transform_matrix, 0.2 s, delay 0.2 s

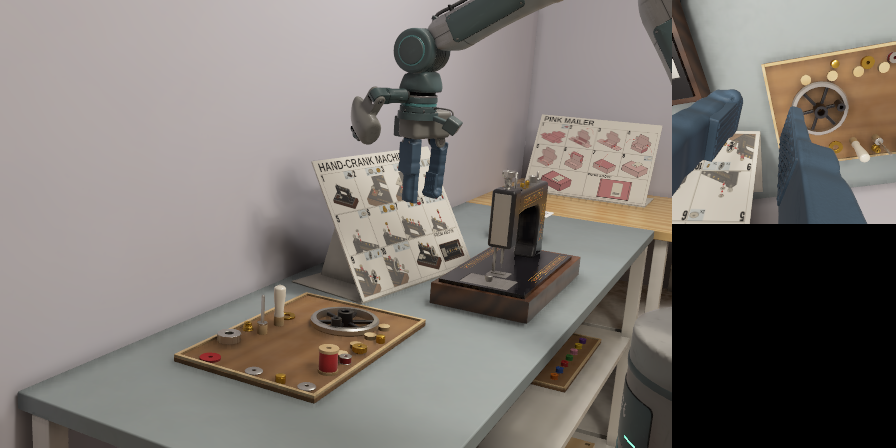R 512 -256 250, 0 0 -100, 76 65 -1, 34. Base. Camera 498 1157 521, 10 -97 -23, -99 -11 5
matrix: -0.654 0.757 -0.005 0.512 0.757 0.654 -0.005 -0.256 0.000 -0.007 -1.000 0.250; gripper: 0.034
base: 0.000 0.000 0.000

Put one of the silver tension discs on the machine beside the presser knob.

matrix: -0.913 0.409 -0.001 0.533 0.409 0.913 -0.004 -0.231 -0.001 -0.005 -1.000 0.237
